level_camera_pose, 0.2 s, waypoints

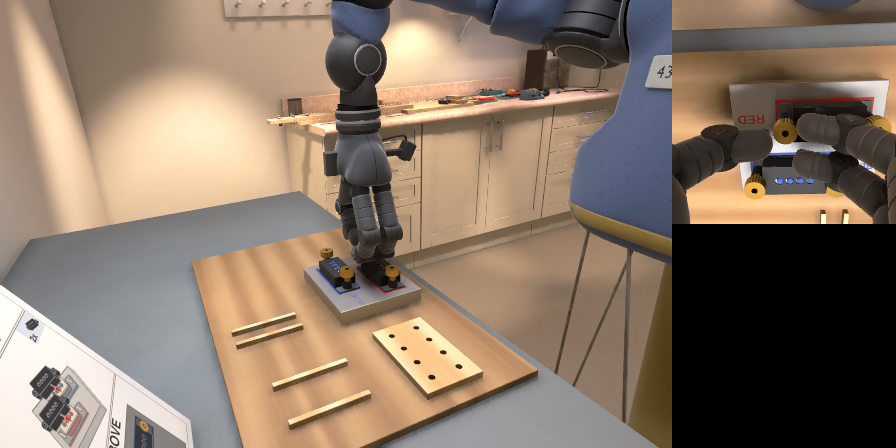R 24 262 567, -1 100 0, 32 0 -95, 16, tips 0 -20 158, 15 18 160, -15 18 160. Camera 319, -2 36 93, 100 6 0
R506566392499600500532500405016t500500500i500500500m500500500

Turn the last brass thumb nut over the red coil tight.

R506566391499600501568501426016i500500499
